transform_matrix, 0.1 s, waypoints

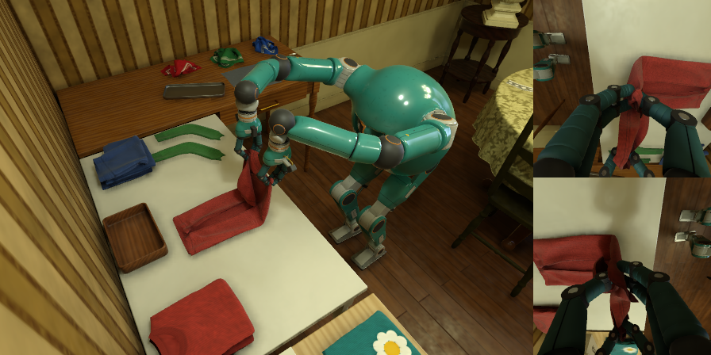R 649 -70 169, 4 9 -100, -100 0 -4, 0, tips 0 -12 145, 12 0 146, -12 1 147. L 640 69 167, 4 -9 -99, 100 -1 4, 0, tips 0 24 143, 12 8 142, -12 9 142. Base. Camera 1068 726 958, -37 -60 -71, -85 53 -1
right matrix: 0.000 -0.999 0.041 0.649 -0.996 0.003 0.089 -0.070 -0.089 -0.041 -0.995 0.169; gripper: 0.000; thumb: 0.000 -0.012 0.145; index: 0.012 0.000 0.146; middle: -0.012 0.001 0.147
left matrix: 0.010 0.999 0.042 0.640 0.996 -0.006 -0.091 0.069 -0.090 0.043 -0.995 0.167; gripper: 0.000; thumb: 0.000 0.024 0.143; index: 0.012 0.008 0.142; middle: -0.012 0.009 0.142
base: 0.000 0.000 0.000

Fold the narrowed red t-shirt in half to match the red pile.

right matrix: -0.001 -0.999 0.042 0.655 -0.996 0.004 0.088 -0.069 -0.088 -0.042 -0.995 0.170; gripper: 0.001; thumb: 0.000 0.017 0.128; index: 0.012 -0.023 0.132; middle: -0.012 -0.023 0.132
left matrix: 0.009 0.999 0.045 0.646 0.996 -0.005 -0.088 0.068 -0.088 0.045 -0.995 0.169; thumb: 0.000 0.003 0.135; index: 0.012 0.020 0.135; middle: -0.012 0.022 0.133
